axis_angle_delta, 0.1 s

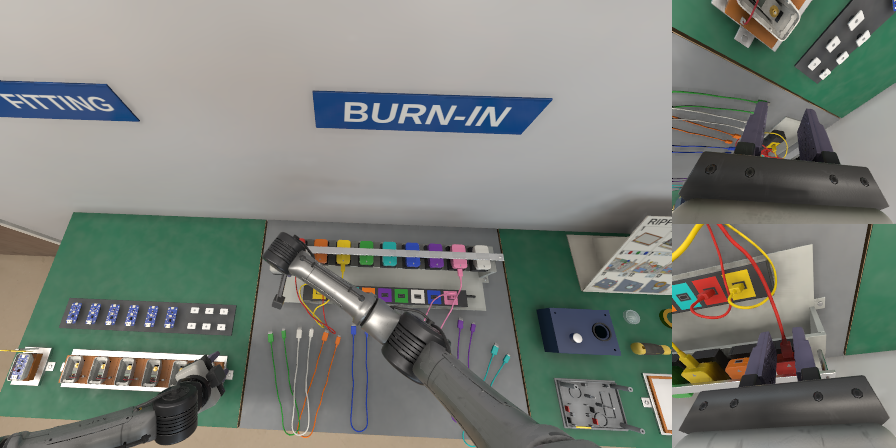R 390 112 147, 1 -1 -100, 4 100 -1, 22. L 148 296 153, 36 0 -93, 83 46 32, 38. Base. Head 0 69. Camera 216 0 941, 36 0 -93, 0 -100 0

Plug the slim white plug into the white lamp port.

right position: -2.1 0.1 2.2; rotation: -1.00 -0.02 -0.01 0.5; gripper: 3.4
left position: -0.2 1.0 -0.1; rotation: -0.23 0.32 0.92 17.4
